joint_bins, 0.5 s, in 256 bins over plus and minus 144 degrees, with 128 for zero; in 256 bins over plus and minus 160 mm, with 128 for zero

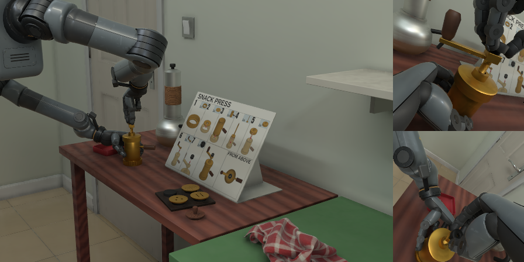R joints 46 65 -73 120 59 -37 7, 482 -83 166, -1 0 -100, 46 89 -1, 13, tips 16 30 123, 25 59 125, 6 60 124, -14 43 57. L joints 21 28 -63 84 72 -3 32, 483 -82 43, -14 -87 -47, -99 16 0, 49, tips 17 -13 123, 26 -79 125, 6 -80 125, -14 -43 57. Torso joints 777. Base. Camera -669 -1480 616, 71 66 -27, 68 -73 0

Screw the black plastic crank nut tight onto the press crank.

113 115 136 130 90 98 179 0 128 128 128 128 128 128 128 128 128 128 128 128 128 128 128 128 128 128 128 92 128 128 128 128 128 128 128 128 128 128 128 128 128 128 128 128
